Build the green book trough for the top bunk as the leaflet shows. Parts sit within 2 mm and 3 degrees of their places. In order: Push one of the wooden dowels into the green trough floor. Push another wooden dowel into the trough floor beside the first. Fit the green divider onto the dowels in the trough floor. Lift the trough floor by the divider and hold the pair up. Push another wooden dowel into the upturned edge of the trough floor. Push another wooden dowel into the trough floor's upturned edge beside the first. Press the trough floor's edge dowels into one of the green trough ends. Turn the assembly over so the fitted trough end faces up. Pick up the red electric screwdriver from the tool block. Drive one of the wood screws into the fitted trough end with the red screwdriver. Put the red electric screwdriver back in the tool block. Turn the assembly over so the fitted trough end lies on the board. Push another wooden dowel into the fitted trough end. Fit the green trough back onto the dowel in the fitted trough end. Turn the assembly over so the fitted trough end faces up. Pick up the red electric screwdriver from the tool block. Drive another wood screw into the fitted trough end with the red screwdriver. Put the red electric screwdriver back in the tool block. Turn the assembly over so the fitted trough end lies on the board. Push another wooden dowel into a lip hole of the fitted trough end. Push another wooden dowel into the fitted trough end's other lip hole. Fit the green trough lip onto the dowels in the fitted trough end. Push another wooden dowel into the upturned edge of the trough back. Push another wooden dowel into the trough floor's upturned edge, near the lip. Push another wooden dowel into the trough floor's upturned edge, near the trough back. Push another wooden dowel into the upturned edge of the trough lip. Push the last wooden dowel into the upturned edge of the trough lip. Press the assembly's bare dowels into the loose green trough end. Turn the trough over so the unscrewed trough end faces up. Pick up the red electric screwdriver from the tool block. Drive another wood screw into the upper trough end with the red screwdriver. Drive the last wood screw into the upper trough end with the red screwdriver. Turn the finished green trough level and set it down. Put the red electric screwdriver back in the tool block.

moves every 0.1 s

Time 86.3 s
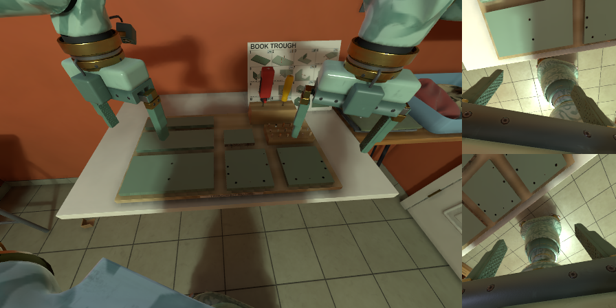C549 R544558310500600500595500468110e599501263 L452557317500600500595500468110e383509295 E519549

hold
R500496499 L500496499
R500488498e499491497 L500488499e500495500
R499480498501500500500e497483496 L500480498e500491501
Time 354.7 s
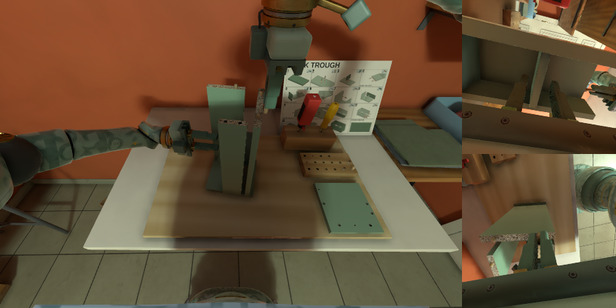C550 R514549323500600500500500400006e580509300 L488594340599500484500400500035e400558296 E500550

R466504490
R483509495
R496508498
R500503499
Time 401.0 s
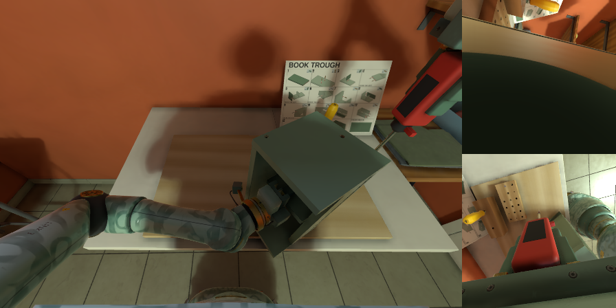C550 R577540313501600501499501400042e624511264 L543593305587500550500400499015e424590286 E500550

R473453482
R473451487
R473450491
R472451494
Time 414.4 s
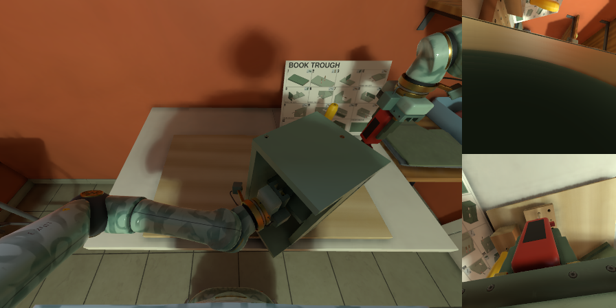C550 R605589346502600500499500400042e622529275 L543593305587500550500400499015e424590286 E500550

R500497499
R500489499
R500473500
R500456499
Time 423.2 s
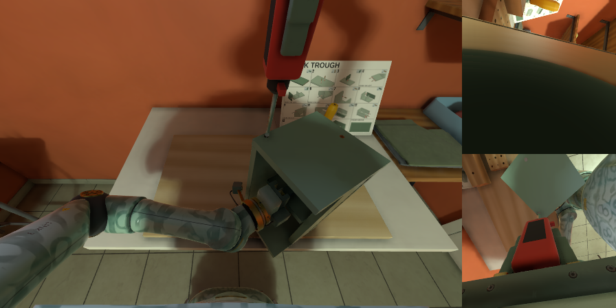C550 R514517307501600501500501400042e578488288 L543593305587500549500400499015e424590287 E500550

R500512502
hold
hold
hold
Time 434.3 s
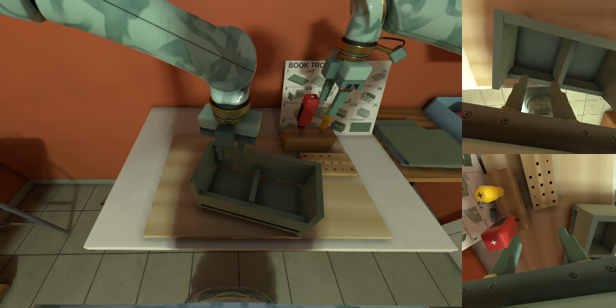C550 R565572353501600500499500400060e603521292 L497582316500600500596499473036e435495297 E500550

hold
hold
hold
hold
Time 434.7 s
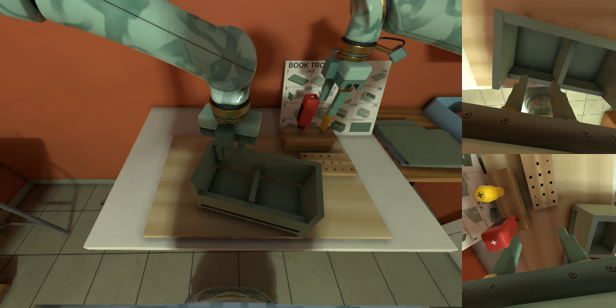C550 R565572353501600500499500400060e603521292 L497582316500600500596499472036e435495297 E500550

hold
hold
hold
hold
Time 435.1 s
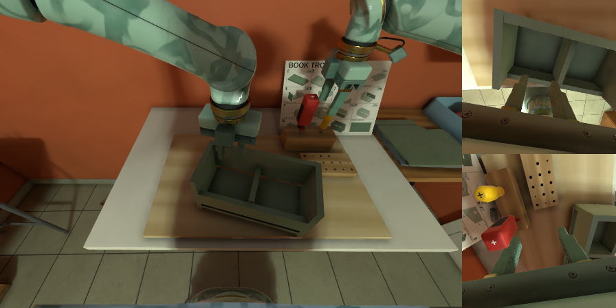C550 R565572353501600500499500400060e603521292 L497582316500600500596499473036e435495297 E500550

done
